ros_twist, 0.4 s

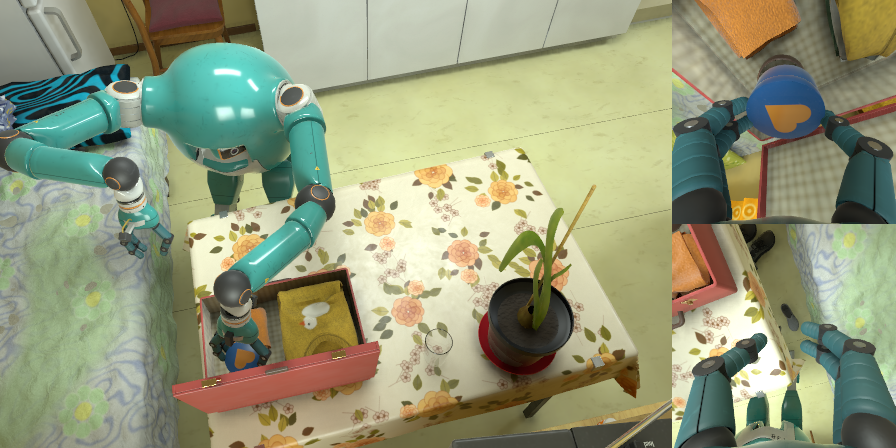R 498 -85 179, 22 1 -98, 0 -100 -1, 37, tips 0 -28 146, 12 26 147, -12 26 147. L 732 165 127, 25 -7 -97, 28 96 0, 74, tips 0 48 145, 12 -44 147, -12 -42 147. Base. Camera 1125 465 1290, -54 -9 -84, -8 100 -5

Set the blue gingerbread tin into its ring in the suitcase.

right_twist: {linear: {x: 0.000, y: 0.000, z: 0.000}, angular: {x: 0.00, y: 0.00, z: 0.00}}
right_gripper: {position: 0.037}
right_thumb: {thumb_x: 0.000, thumb_y: 0.000, thumb_z: 0.000}
right_index: {index_x: 0.000, index_y: 0.000, index_z: 0.000}
right_middle: {middle_x: 0.000, middle_y: 0.000, middle_z: 0.000}
left_twist: {linear: {x: 0.019, y: -0.018, z: -0.035}, angular: {x: 0.00, y: 0.02, z: -0.13}}
left_gripper: {position: 0.059}
left_thumb: {thumb_x: 0.000, thumb_y: 0.000, thumb_z: 0.000}
left_index: {index_x: 0.000, index_y: 0.000, index_z: 0.000}
left_middle: {middle_x: 0.000, middle_y: 0.000, middle_z: 0.000}
cmd_vel: {linear: {x: 0.000, y: 0.000}, angular: {z: 0.000}}
